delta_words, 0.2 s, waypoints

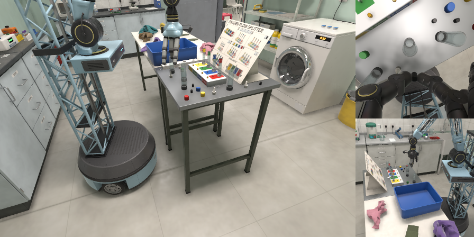R -36 341 1042, -1 100 -7, -25 -7 -97, 7, tips 0 -17 175, 30 105 172, 0 14 178, -30 99 175. Base. Camera 1290, -3 60 80, 100 5 0

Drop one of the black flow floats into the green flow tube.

R right 34 up 27 away 38 cw 1 close 7t500508497i500504498m500488495r500499501 B500500500
